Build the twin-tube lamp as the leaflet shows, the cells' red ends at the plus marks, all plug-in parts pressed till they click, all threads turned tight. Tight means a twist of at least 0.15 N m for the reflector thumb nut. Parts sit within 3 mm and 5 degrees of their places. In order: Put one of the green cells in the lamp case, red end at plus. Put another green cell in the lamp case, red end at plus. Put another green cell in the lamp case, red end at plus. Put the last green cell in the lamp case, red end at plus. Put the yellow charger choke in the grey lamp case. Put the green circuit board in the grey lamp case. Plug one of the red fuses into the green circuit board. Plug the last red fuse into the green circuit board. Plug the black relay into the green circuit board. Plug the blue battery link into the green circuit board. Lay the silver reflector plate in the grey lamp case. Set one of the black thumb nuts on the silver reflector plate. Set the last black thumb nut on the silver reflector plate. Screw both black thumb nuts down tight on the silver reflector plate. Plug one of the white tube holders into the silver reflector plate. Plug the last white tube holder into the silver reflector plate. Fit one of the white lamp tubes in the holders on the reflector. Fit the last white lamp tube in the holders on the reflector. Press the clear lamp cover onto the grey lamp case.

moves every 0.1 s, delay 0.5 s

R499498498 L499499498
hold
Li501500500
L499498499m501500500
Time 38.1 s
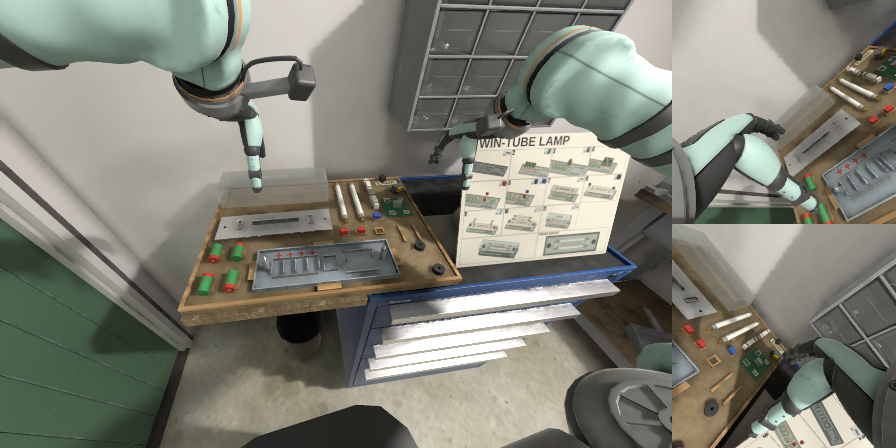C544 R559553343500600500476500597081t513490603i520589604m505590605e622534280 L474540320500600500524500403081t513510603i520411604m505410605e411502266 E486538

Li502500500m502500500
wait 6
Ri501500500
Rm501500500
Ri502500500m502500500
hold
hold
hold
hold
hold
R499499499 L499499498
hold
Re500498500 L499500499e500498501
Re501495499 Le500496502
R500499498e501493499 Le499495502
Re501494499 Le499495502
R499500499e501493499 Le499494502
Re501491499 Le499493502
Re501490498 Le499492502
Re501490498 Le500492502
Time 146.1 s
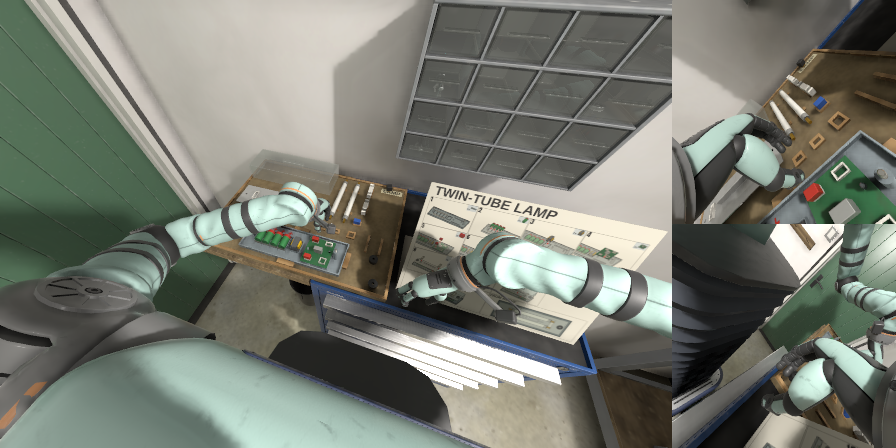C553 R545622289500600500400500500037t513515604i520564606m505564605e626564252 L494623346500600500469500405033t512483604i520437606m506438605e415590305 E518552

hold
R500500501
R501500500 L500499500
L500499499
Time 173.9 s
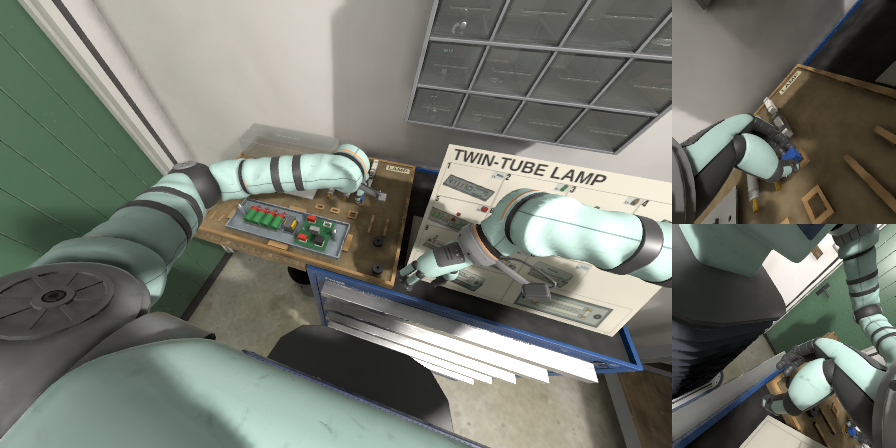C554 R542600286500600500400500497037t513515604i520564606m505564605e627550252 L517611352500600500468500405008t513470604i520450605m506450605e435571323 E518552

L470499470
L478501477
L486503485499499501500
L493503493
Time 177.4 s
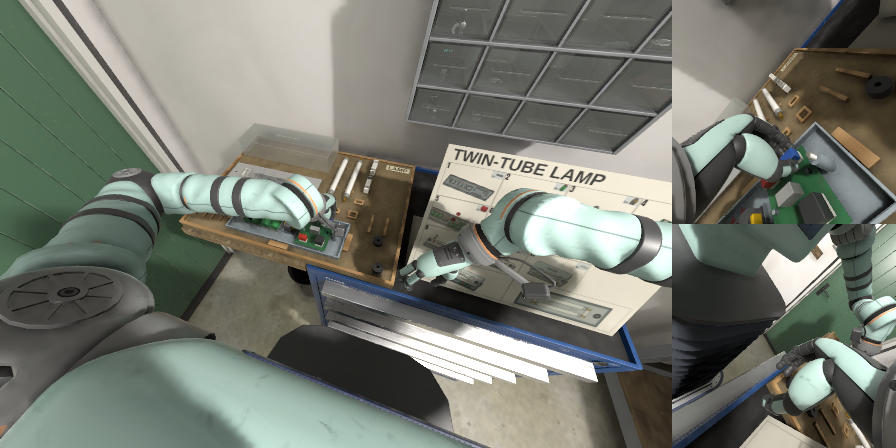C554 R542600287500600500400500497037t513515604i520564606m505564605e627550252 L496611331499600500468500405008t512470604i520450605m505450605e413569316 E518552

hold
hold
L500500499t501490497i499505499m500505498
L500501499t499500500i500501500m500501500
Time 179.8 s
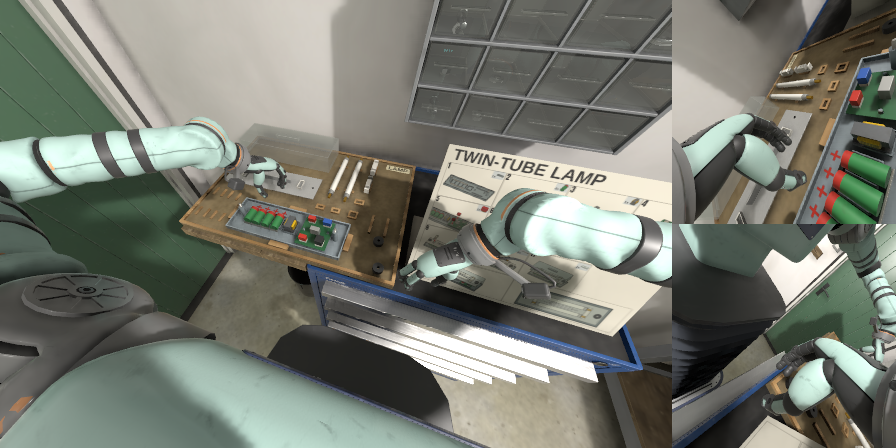C554 R542600287500600500400500497037t513515604i520564606m505564605e627550252 L456601354500600499427500432037t513486605i520436605m506436605e384542292 E518552

hold
hold
L501499498
hold
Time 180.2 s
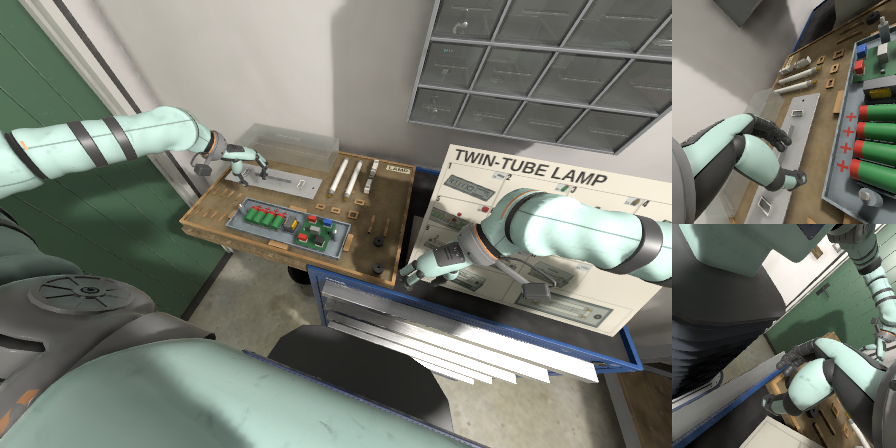C554 R542600286500600500400500497037t513515604i520564606m505564605e628550252 L446600360501600500420501440037t513486605i520436605m506436605e383541290 E518552

hold
L501499498
hold
hold
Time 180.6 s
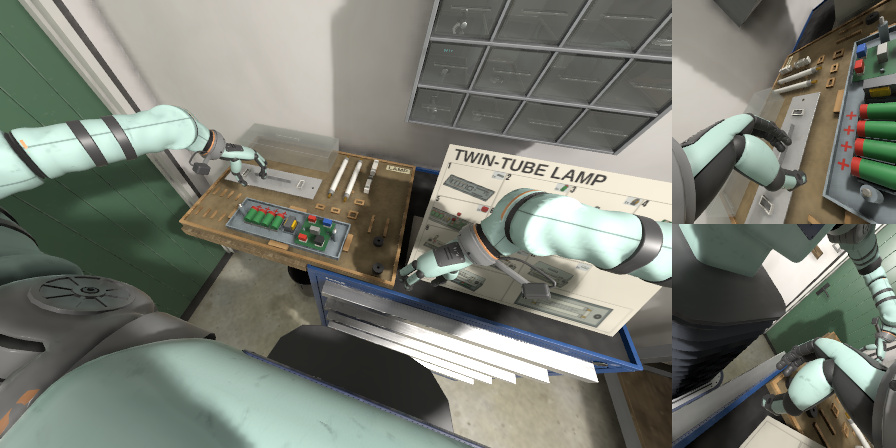C554 R542600286500600500400500497037t513515604i520564606m505564605e627550252 L446600360501600500420500440037t513486605i520436605m506436605e383541290 E518552

hold
L501499499
R500500499
Re499499499 L500499499e501498501
Re498496498 Le501496502
Re498494497 Le501495502
Re498495497 Le502496502
Re498494497 Le502495502
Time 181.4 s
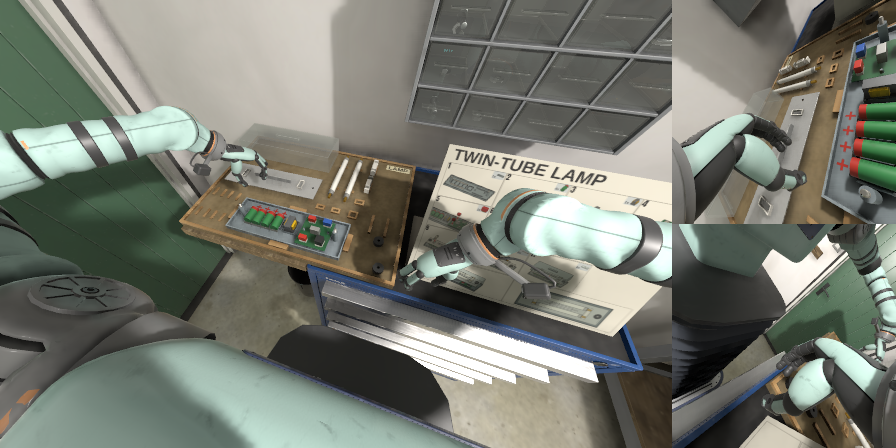C554 R542600286500600500400500497037t513515604i520564606m505564605e627550252 L446601360501600500420500440037t513486605i520436605m506436605e383541291 E518552

Re497494497 Le502494502
Re497493497 Le502494502
R501499499e497493498 Le502494501
Re498494498 L501499498e502494501
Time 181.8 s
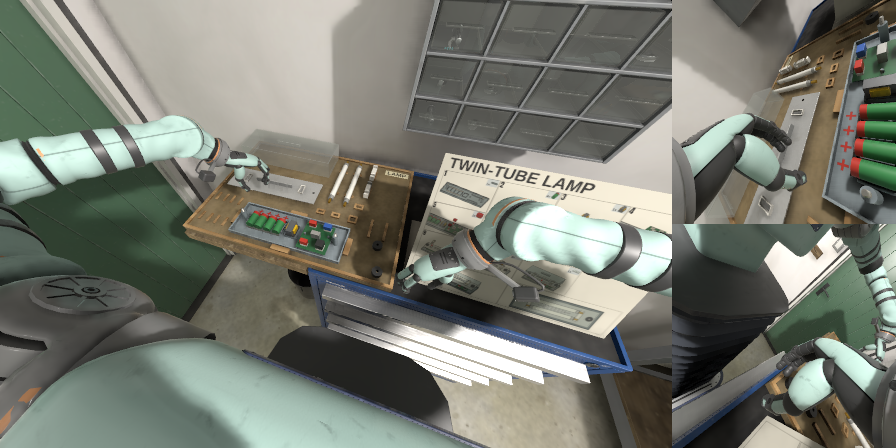C554 R543607288500600500400500497037t513515604i520564606m505564605e627554252 L447607361501600500420500440037t513486605i520436605m506436605e384545292 E518552

Re498495498 Le502495501
R501498498e498495498 Le502495501
Re498496499 L500498499e502497501
hold
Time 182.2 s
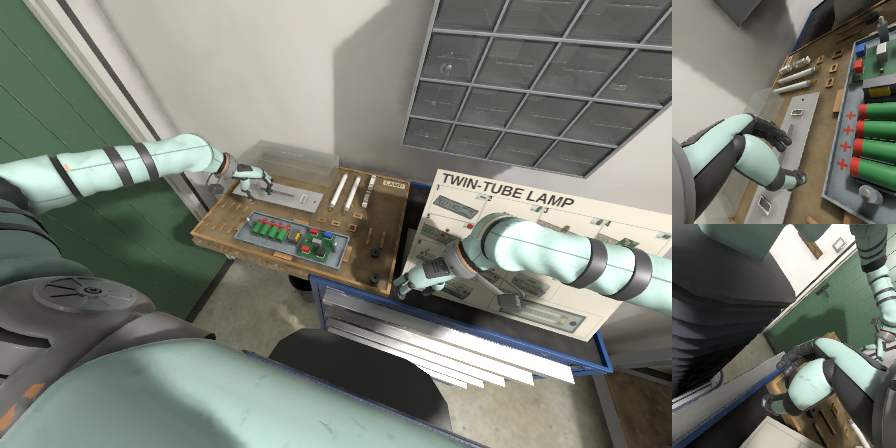C553 R543616289500600500400500497037t513515604i520564606m505564605e626560253 L447616363501600500420500440037t513486605i520436605m506436605e385551294 E518552

hold
hold
hold
hold
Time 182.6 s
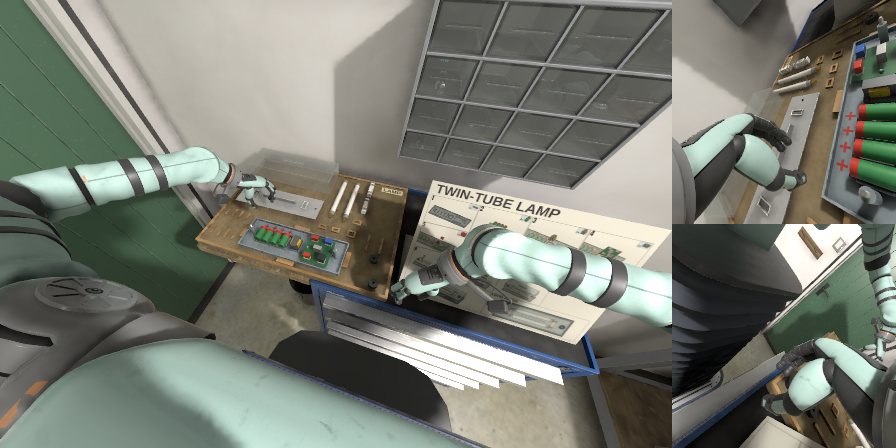C553 R544622290500600500400500497037t513515604i520564606m505564605e626564253 L447622363501600500420500440037t513486605i520436605m506436605e386555295 E518552

hold
B500504500
B500514500
B500527499
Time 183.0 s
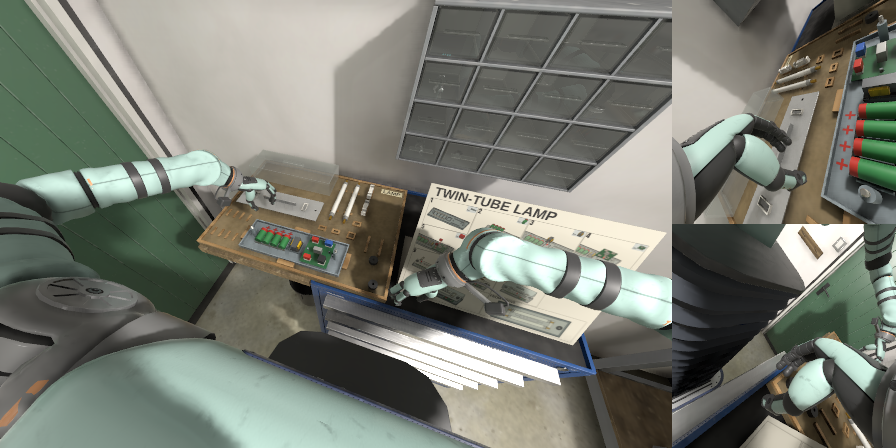C553 R544623290500600500400500497037t513515604i520564606m505564605e626565253 L447623363501600500420500440037t513486605i520436605m506436605e386556295 E518552

B500538499
B500547499
B500555498
B501560498
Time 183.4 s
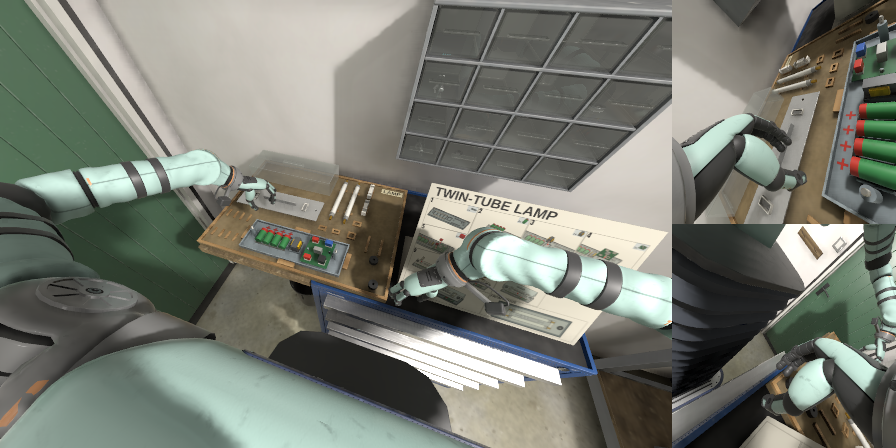C552 R543623290500600501400500497037t513515604i520564606m505564605e623565253 L447622364500600500420500440037t513486605i520436605m506436605e384556296 E518552

B501561499
B500560499
B500556498
B500549499
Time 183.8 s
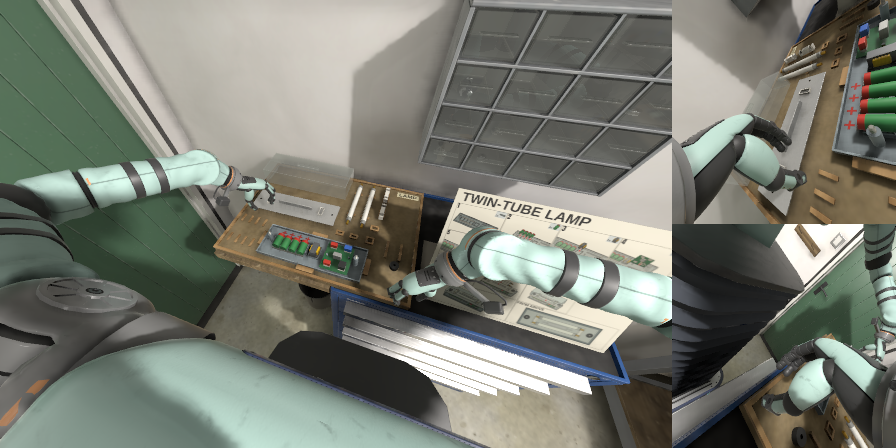C552 R543623290500600500400500497037t513515604i520564606m505564605e624565254 L446623364501600500420500440037t513486605i520436605m506436605e385556296 E518552

B500541499
B500531499
B500518500
B500507500
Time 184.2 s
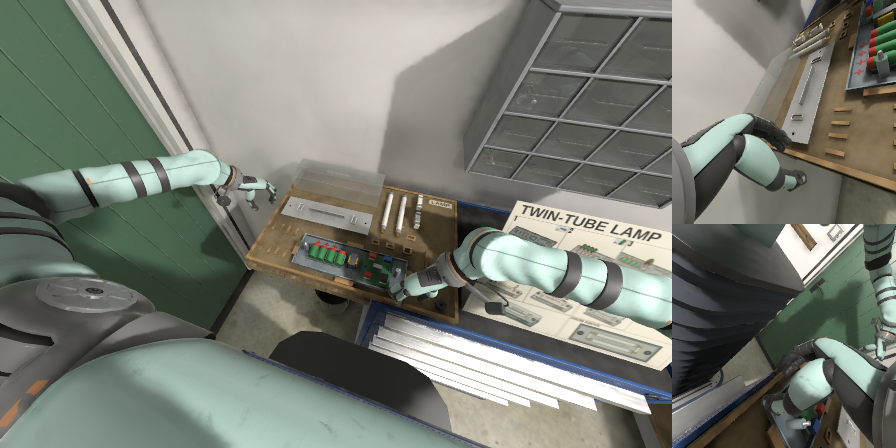C553 R544623290501600500400501497037t513515604i520564606m505564605e627565252 L448623363501600500420501440037t513486605i520436605m506436605e387556295 E518552

hold
hold
hold
R496498500
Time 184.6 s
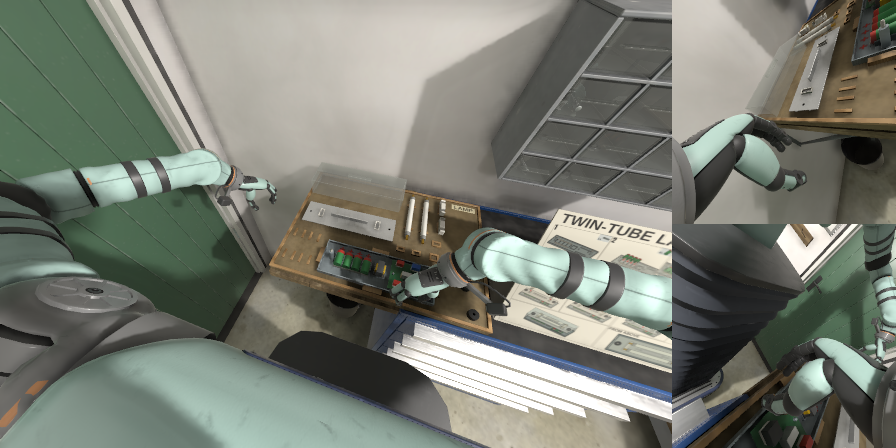C553 R545622290501600500400501497037t513515604i520564606m505564605e629565251 L449623363501600500420501440037t513486605i520436605m506436605e389556295 E518552

hold
hold
hold
hold
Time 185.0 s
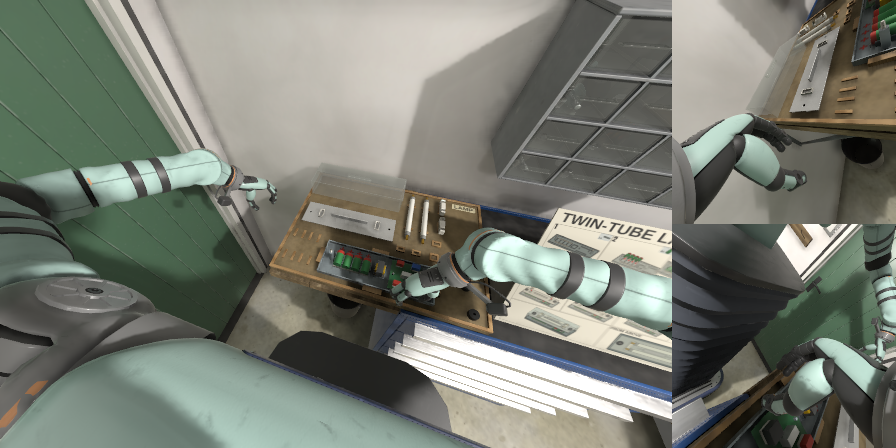C552 R544623290500600501400500497037t513515604i520564606m505564605e624565253 L447622363500600500420500440037t513486605i520436605m506436605e385556296 E518552

hold
R493500517500514500500t500504500i500495500m500496500
R483502537500528500500t500505500i500494500m500495500
R480502543501533500500i500494500m500495500
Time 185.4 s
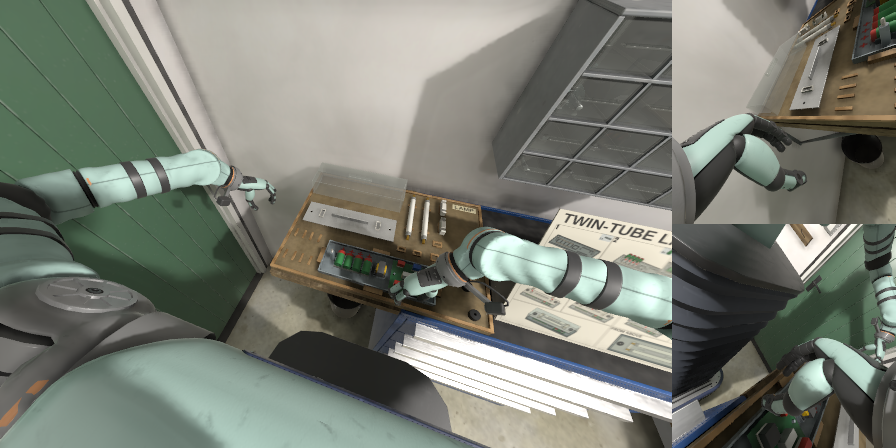C553 R544622290501600500400501497037t513515604i520564606m505564605e626565253 L448623363501600500420501440037t513486605i520436605m506436605e387556295 E518552

R480501542501534500500t500504500i500496500m500495500
R481501541501534501500t500504500
R483501540502534501500i500497499m500498499
R483501540502534500500t501512497i499493498m500494498
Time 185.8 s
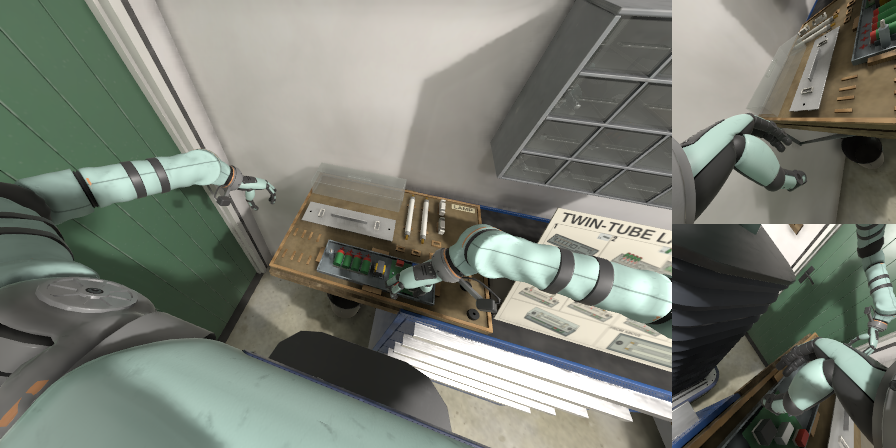C552 R540623298501600500402501518031t513517604i520560606m505561605e622566257 L447623363500600500420500440037t513486605i520436605m506436605e386556296 E518552

R483501540502535500500t500502500i500499500m500499500 L501498498
R482501541502535500500t500507498i500497499m500496499
R481502541501534500500t499495501i501503501m500502501
R482501541501534500500m500502501
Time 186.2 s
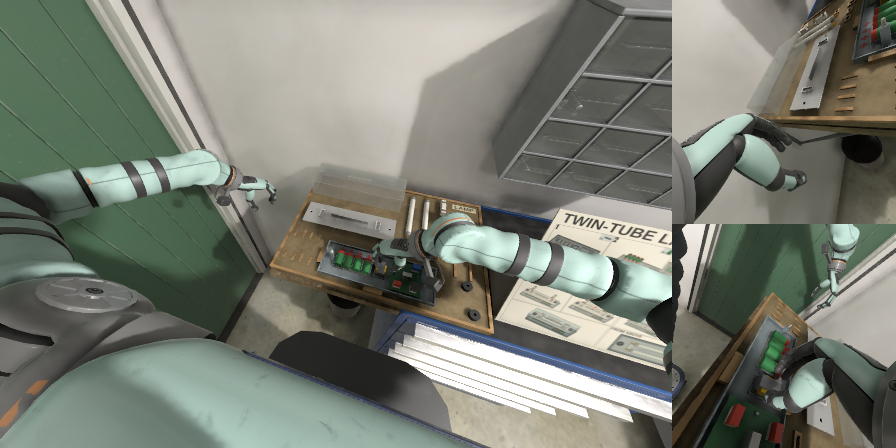C553 R532625317500600499423501563022t513522604i520556605m505557605e613571266 L447623363501600500420500440037t513486605i520436605m506436605e386556295 E518552

R482501541502534499500i500503501
R482501541502534499500
R483501539502533500500
R487503529502525500500
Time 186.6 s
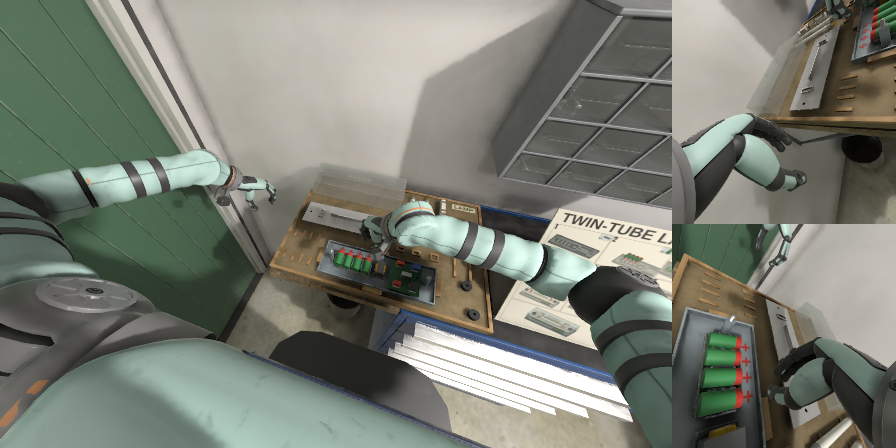C553 R524626335500600499464501593013t513527603i520553604m505553604e596578276 L447623363500600500420500440037t513486605i520436605m506436605e386556295 E518552

R491504519502516499500
R496503509502508499500
R500501501
R502500498
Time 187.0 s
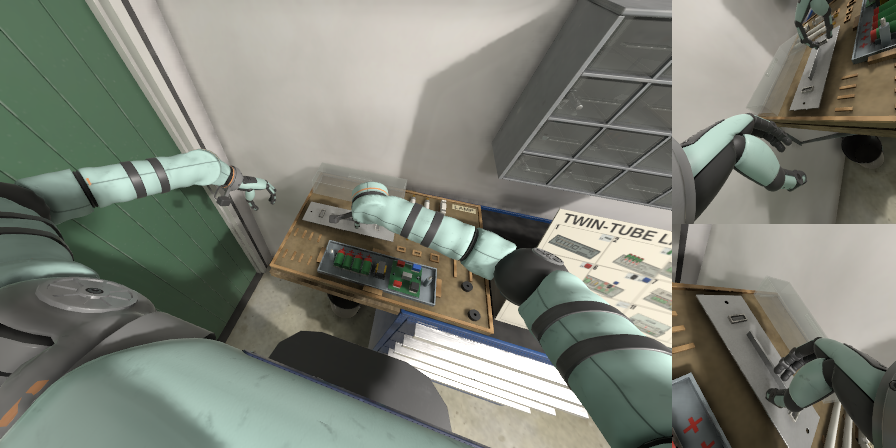C553 R516627354500600499514501599021t513523604i520556605m505556605e572579284 L447623363501600500420500440037t513486605i520436605m506436605e386556295 E518552

hold
hold
hold
hold
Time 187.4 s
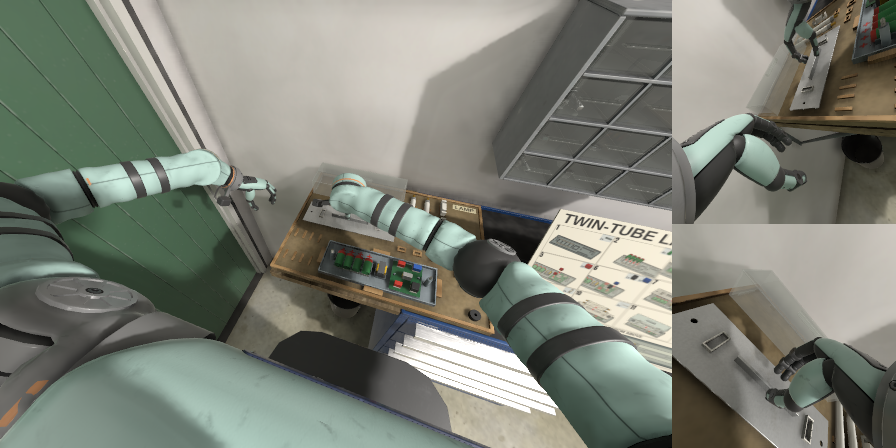C553 R513629359500600500529500596021t512522604i520556605m505556605e562578285 L448623363501600500420500440037t513486605i520436605m506436605e387556295 E518552

hold
hold
R502497497
hold
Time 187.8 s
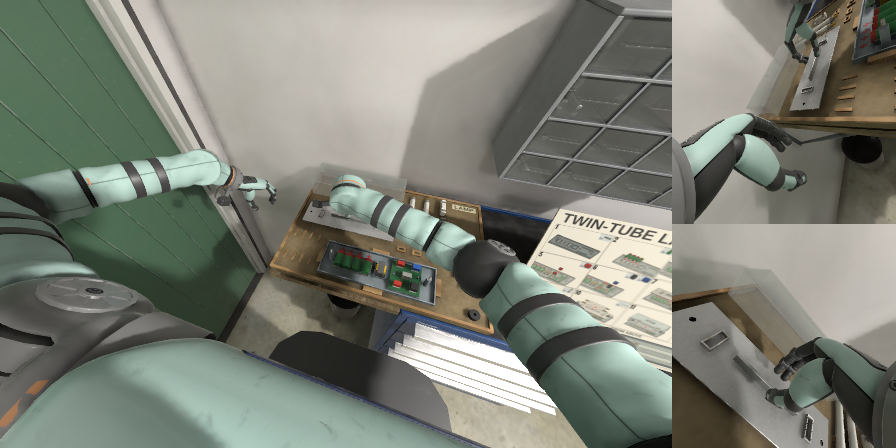C553 R513630359500600500529500596021t512522604i520556605m505556605e562578285 L448623363501600500420500440037t513486605i520436605m506436605e386556295 E518552

R501498498
hold
hold
R501506498t500501500i500498500m500498500
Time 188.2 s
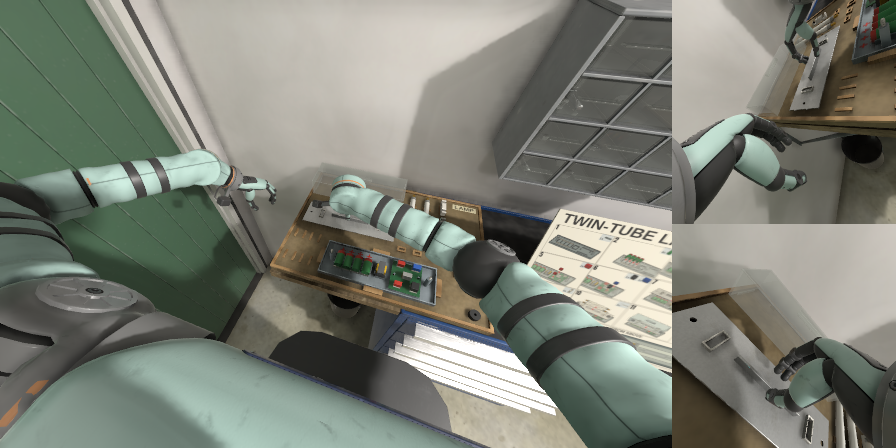C553 R513629359500600500529500596021t512522604i520556605m505556605e562578285 L448623363501600500420500440037t513486605i520436605m506436605e387556295 E518552

R501512498499500501500t500505500i500495500m500495500e496499500
R501510498m500495500e497496502
R501506499e497496502
Rt500503499i500497499m500498499e498498501
Rt501510497i499494498m500494498
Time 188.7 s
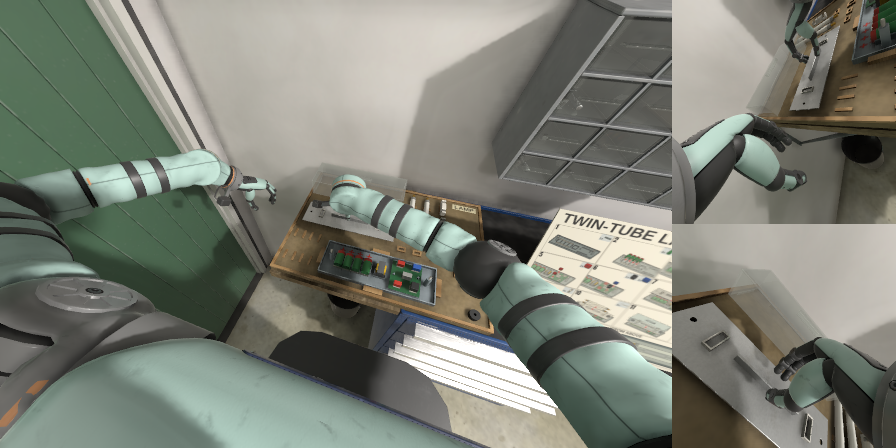C553 R513630359500600500529499596021t512522604i520556605m505556605e562578285 L448623363501600500420500440037t513486605i520436605m506436605e387556295 E518552

Rt502516494i499491497m500492496
Rt502515494i499492497m499492496
Rt502514495i499493498m499494497
Rt503524487i497487494m499488494
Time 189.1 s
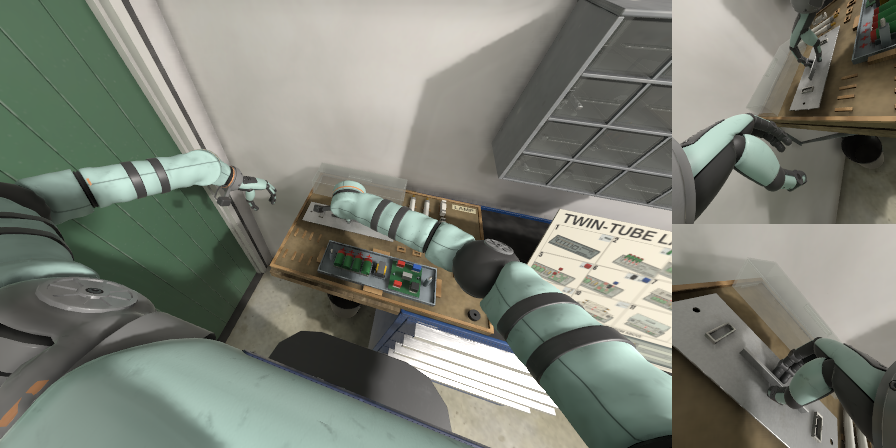C553 R514635359500600499529501596011t513527604i520551605m505551605e561577285 L448623363501600500420500440037t513486605i520436605m506436605e386556295 E518552

Rt505530481i497484491m499485491
Rt505531480i497482491m499483491
Ri498482491
Rt505531480
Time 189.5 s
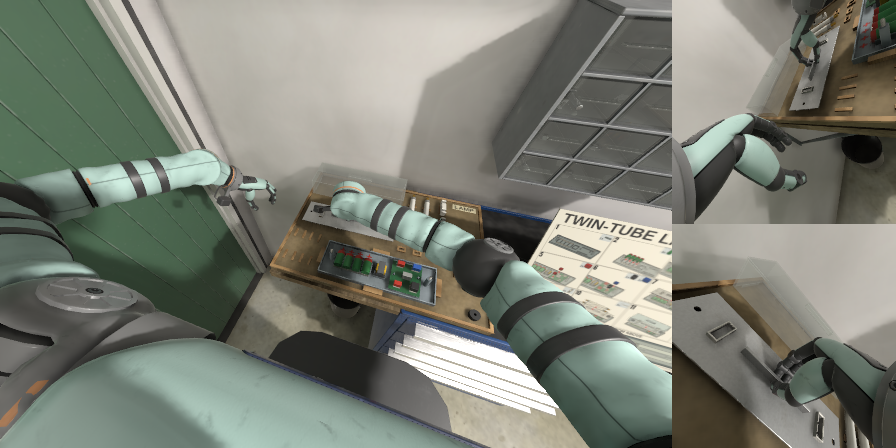C553 R513635359500600499529501596000t513534602i520546604m505546603e561577285 L448623363501600500420500440037t513486605i520436605m506436605e387556295 E518552

hold
R500497498
R500492498
R501484498
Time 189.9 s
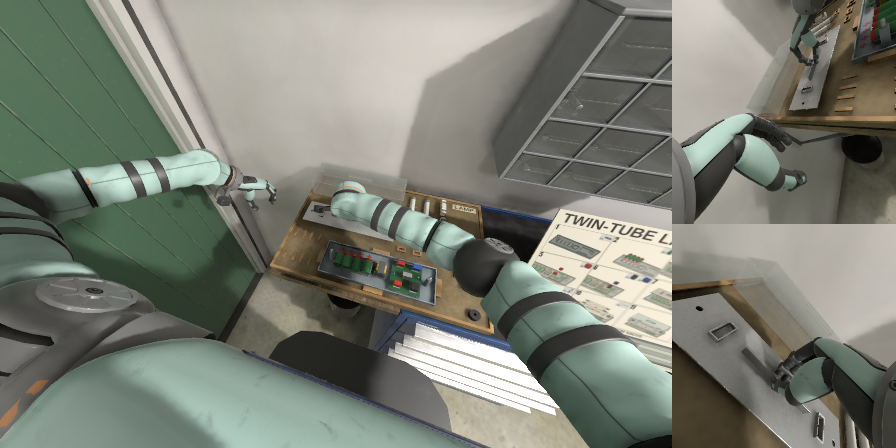C553 R514635359500600499529501596000t513535602i520545604m505545604e561577285 L448623363501600500420500440037t513486605i520436605m506436605e387556295 E518552

R503471494
R505462488
R510466476e525495500
R514476464e532502495
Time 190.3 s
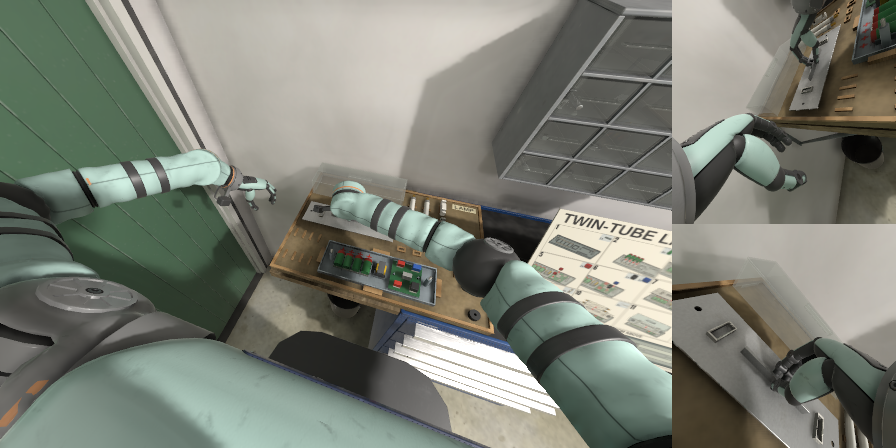C553 R513633359500600499529501596000t514535602i521545604m505545604e562577286 L448623363501600500420500440037t513486605i520436605m506436605e387556295 E518552

R517487456e532509490
R519495453499501500500e531512487
R519498453
R518499453499501499500
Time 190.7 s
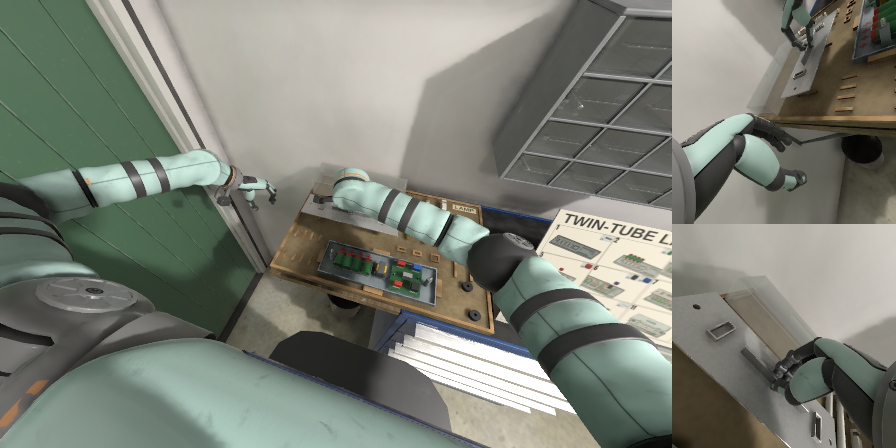C553 R516620353499600500529500596000t514535602i521545604m505545604e571575286 L448623363501600500420500440037t513486605i520436605m506436605e387556295 E518552

R517500454
R516501457
R512505468
R507509480
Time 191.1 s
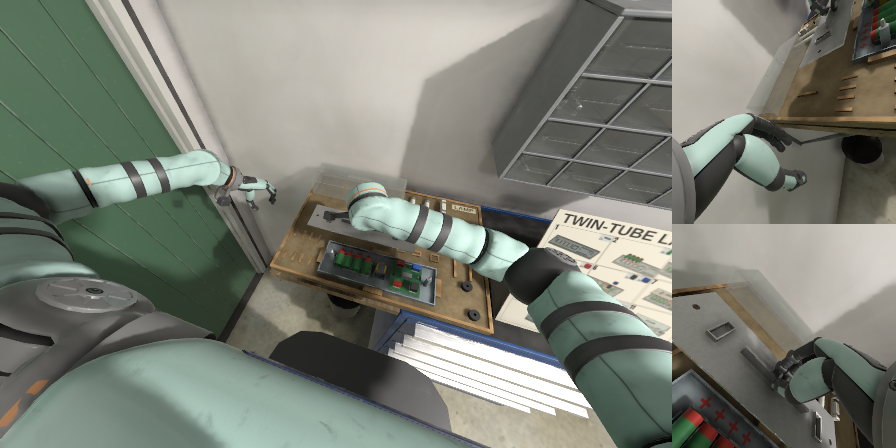C553 R523617334499600500529500596000t514535602i521545604m505545604e585580280 L447623363501600500420500440037t513486605i520436605m506436605e386556295 E518552

R503507490
R502503497
R501501499
hold
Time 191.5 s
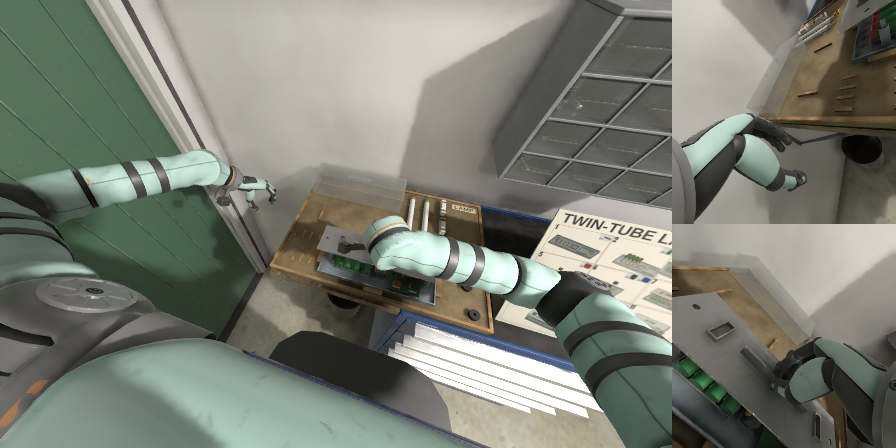C553 R529619317499600500530500595000t514535602i521545604m505545604e594584273 L447623363501600500420500440037t513486605i520436605m506436605e386556295 E518552

hold
hold
hold
R501498498501501500500
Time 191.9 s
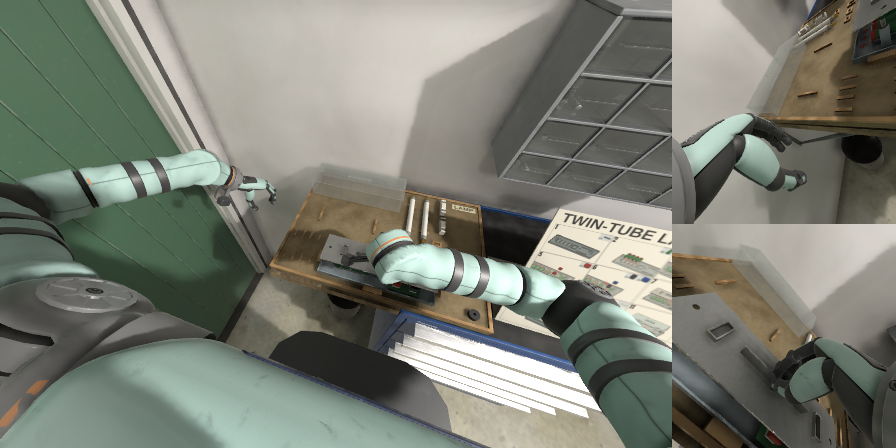C553 R530621315500600500530500595000t514535602i521545604m505545604e595586272 L447623363501600500420500440037t513486605i520436605m506436605e386556295 E518552

R501498498502501499500
R500499498503500498500
R500499498503500498500i495482490m499484489
R501499498502500499500
R501499498502500499500
R501499498502500499500
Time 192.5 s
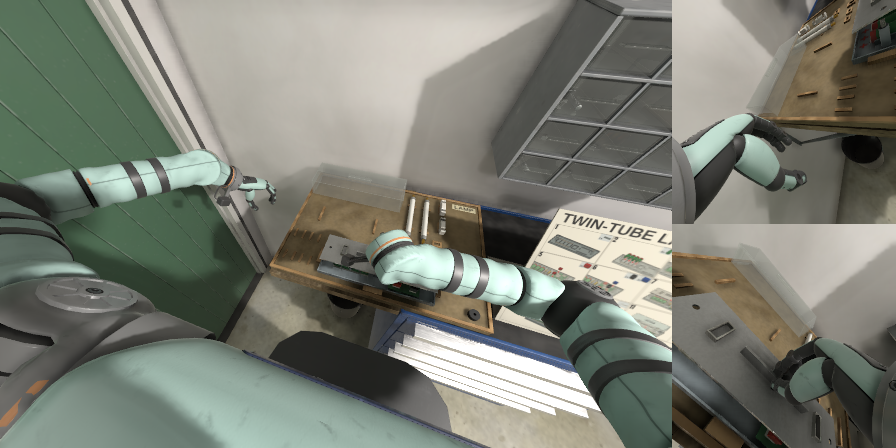C553 R530621315500600500531500595000t514535602i521545604m505545604e595586272 L447623363501600500420500440037t513486605i520436605m506436605e386556295 E518552

R501499498502500499500
R501499498503500498500
hold
R501499498502501499500
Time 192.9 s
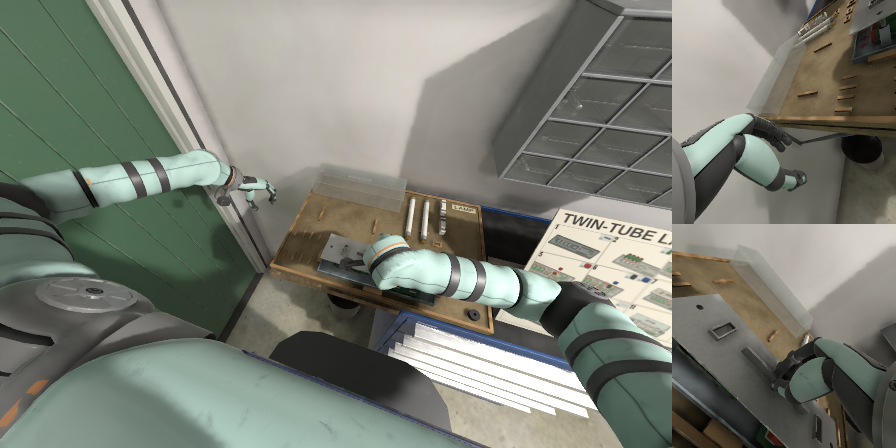C553 R530622315503600504531495595000t514535602i519545604m505545604e594587271 L447623363501600500420500440037t513486605i520436605m506436605e386556295 E518552

hold
hold
hold
hold
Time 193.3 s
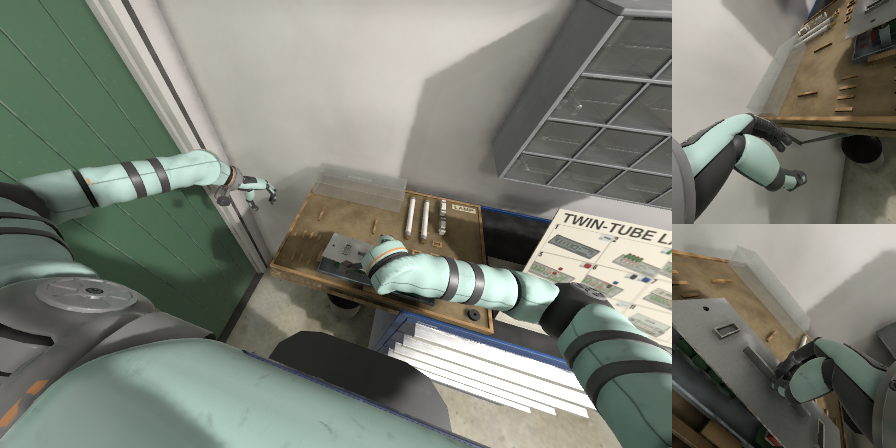C553 R531622315505600508531491595000t514535602i519546604m504545604e594587271 L447623363501600500420500440037t513486605i520436605m506436605e386556295 E518552

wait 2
R500498499500499500500
R500498499501498501500
R501498499501497501500
R501498498501497501500
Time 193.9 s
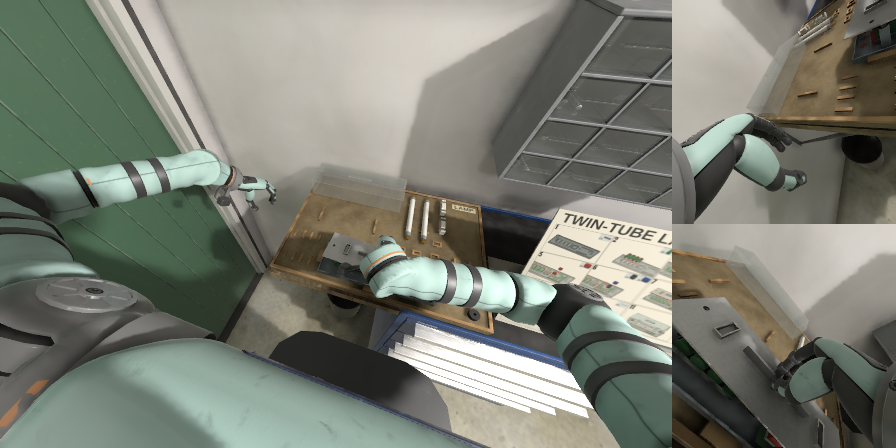C553 R531622315506599509531490594000t514535602i519546604m504545604e594588271 L447623363501600500420500440037t513486605i520436605m506436605e386556295 E518552

R501498498501498501500
R501498499500498500500
R500498499500498500500
R500498499501498501500
R501498498501497501500t503531480m499485491
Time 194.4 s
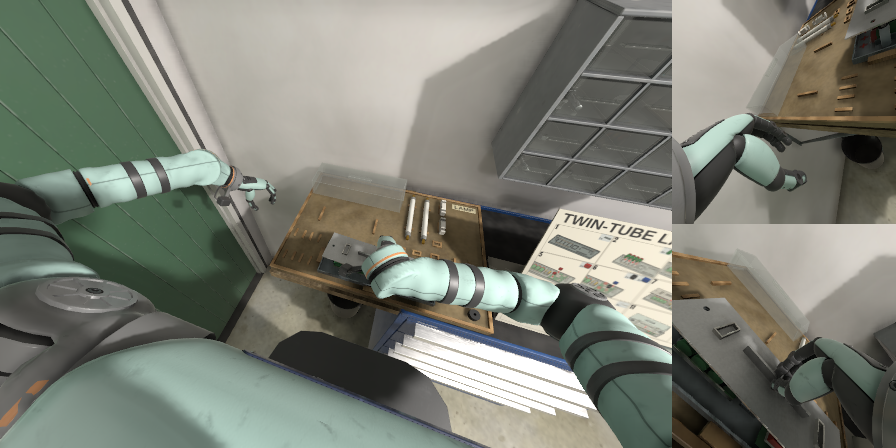C553 R531622315505599510528489595000t514535602i519546604m504545604e595587271 L447623363501600500420500440037t513486605i520436605m506436605e386556295 E518552

R501498498501497501500
R501498499501498501500
R501498499500498501500
R500498498500498500500
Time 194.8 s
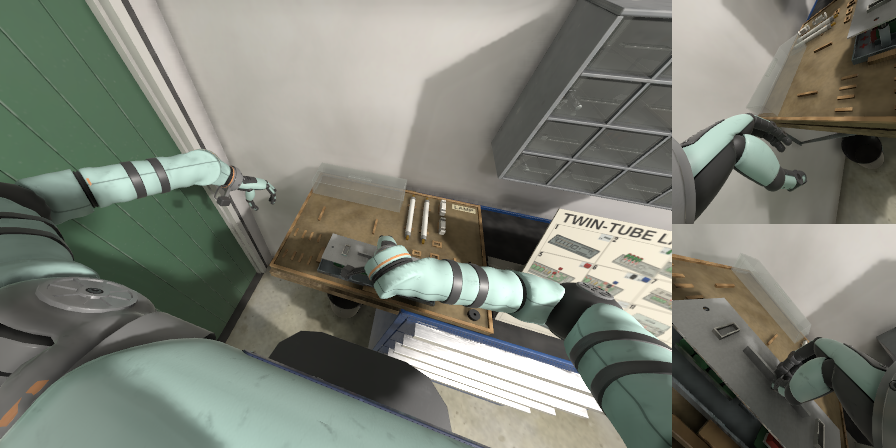C553 R530622315504599511525489596000t514535602i519546604m504544604e596586271 L447623363501600500420500440037t513486605i520436605m506436605e386556295 E518552

hold
hold
R501498499
hold
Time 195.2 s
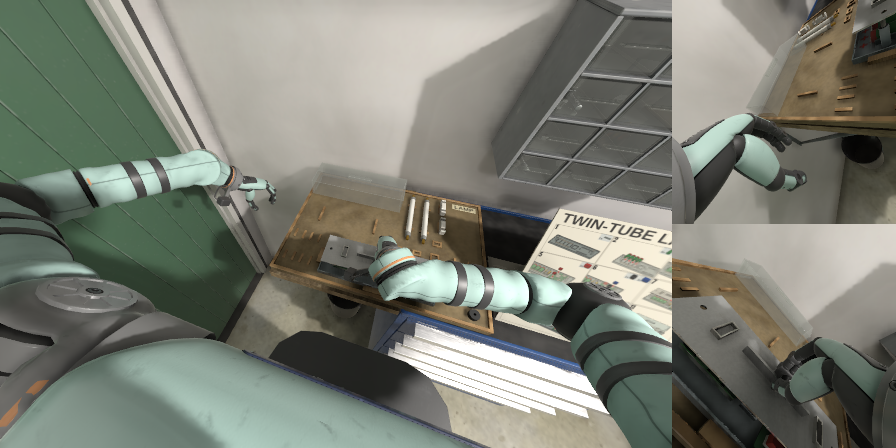C553 R531622315502599512522488597000t513535602i519545604m506545604e598585270 L447623363501600500420500440037t513486605i520436605m506436605e386556295 E518552

hold
hold
R501498499501501500500
R501498498501502500500
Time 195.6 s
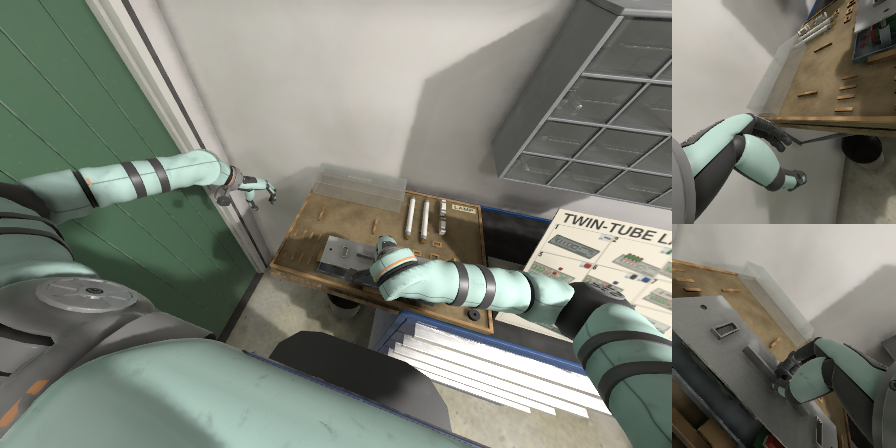C553 R530622315502599512520488597000t513535602i519545604m506545604e598585270 L447623363501600500420500440037t513486605i520436605m506436605e386556295 E518552

R500498498500502499500e497499503
R500498498500502499500
hold
R501498499501501499500
hold
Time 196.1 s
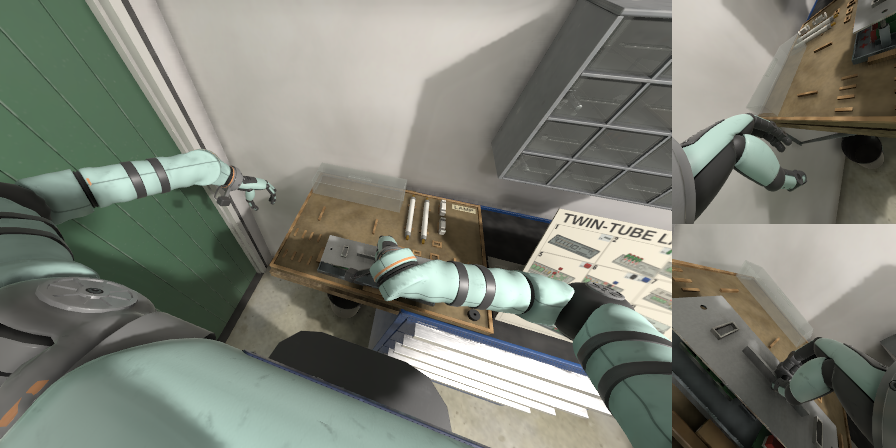C553 R531622315502599512522487597000t513535602i519545604m506545604e598585270 L447623363501600500420500440037t513486605i520436605m506436605e386556295 E518552

R501499498500500500500
hold
hold
hold
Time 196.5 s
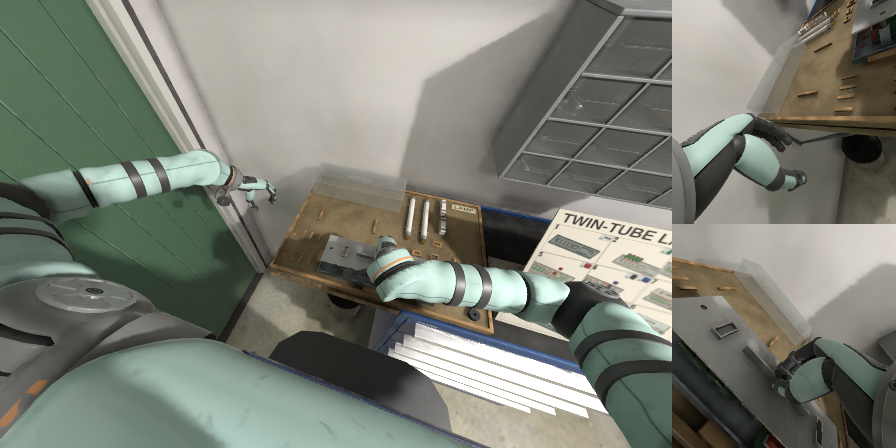C553 R531622315504599513524487596000t513535602i519545604m506545604e597585271 L447623363501600500420500440037t513486605i520436605m506436605e386556295 E518552

hold
R500499498
R500502498500500501500
R500505498
